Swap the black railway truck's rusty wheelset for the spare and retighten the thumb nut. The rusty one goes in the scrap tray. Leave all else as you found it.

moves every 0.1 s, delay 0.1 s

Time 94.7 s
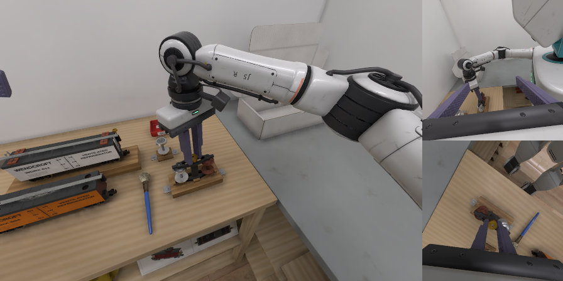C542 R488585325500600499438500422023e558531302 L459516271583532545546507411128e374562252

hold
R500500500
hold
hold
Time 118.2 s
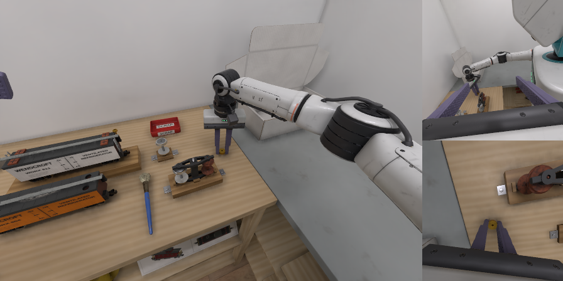C542 R511610356500600500400500498033e562542302 L459516271583532545546507411128e374563252

hold
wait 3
R500494500500500500504
R500486500499501501500
R500476499497504502500
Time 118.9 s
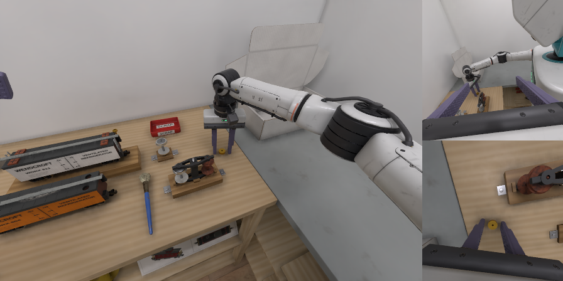C542 R511609356500600500400500498044e562542302 L459516271583532545546507411128e374563252

R500470499495508503500
R498468498493511505500
R497469498492512506500
R498469498491513506500
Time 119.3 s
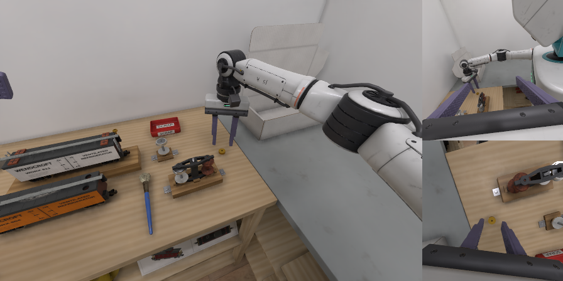C542 R510597356495600493401495509048e561536302 L459516271583532545546507411128e374563252

R498470498491514505500
R497471497491514505500
R496473495491513506500
R493479491491513506500
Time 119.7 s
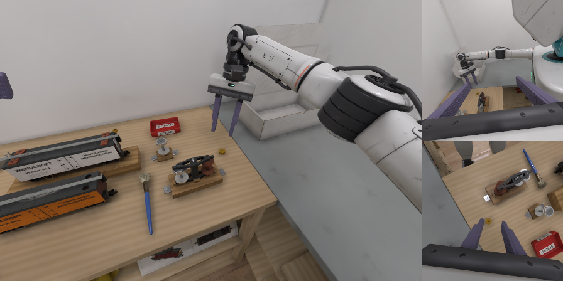C542 R509584355483597482405489531048e556530302 L459516271583532545546507411128e374563252

R490487487491514506500
R487494484491514506500
R486498481491513506500
R485499480491513506500
